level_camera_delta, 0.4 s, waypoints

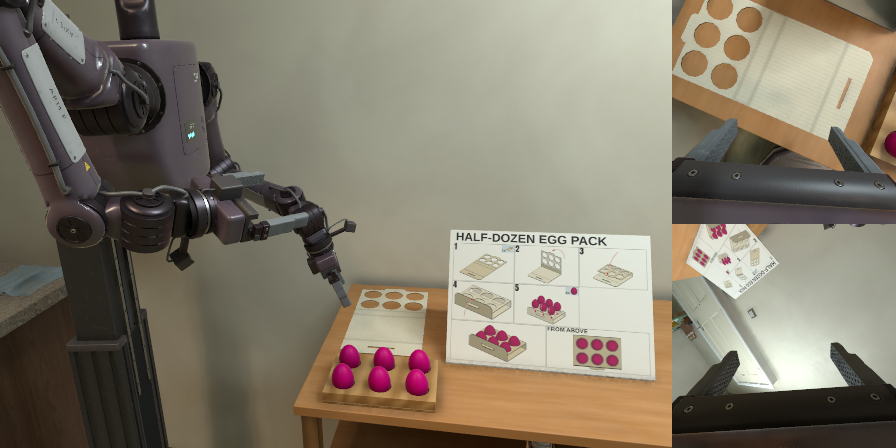R -101 214 807, 74 7 67, -60 -38 70, 110. L -10 571 1237, 37 93 6, 11 2 -99, 110. Base. Camera 677, -1 31 95, 100 5 0

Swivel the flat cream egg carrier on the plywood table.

R500500499500500500500 L500500500 B504502531
